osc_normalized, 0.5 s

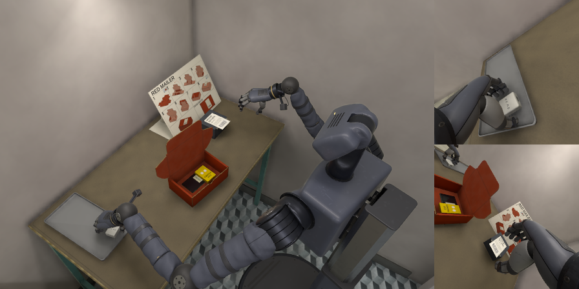R 580 -199 1072, 31 5 -95, 67 69 26, 63, tips 15 8 125, 21 86 125, 4 86 125, -12 86 122, -27 88 109. L 596 535 852, 2 1 -100, -87 -49 -2, 61, tips 15 -9 124, 21 -84 125, 4 -85 125, -12 -85 121, -28 -87 110. Base. Camera -137 668 2019, 50 -47 -73, -67 -75 2

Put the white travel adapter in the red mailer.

[0.000, 0.000, 0.000, 0.000, 0.000, 0.000, -0.30, 0.000, 0.000, 0.000, 0.000, 0.000, 0.000, 0.000, 0.000, 0.000, 0.000, 0.000, 0.000, 0.000, 0.000, 0.000, 0.001, 0.002, -0.041, 0.000, 0.000, 0.000, -0.10, 0.000, -0.030, 0.000, 0.000, 0.027, 0.000, 0.000, 0.027, 0.000, 0.000, 0.029, 0.000, 0.000, 0.021, 0.000, 0.000, 0.000, 0.000]
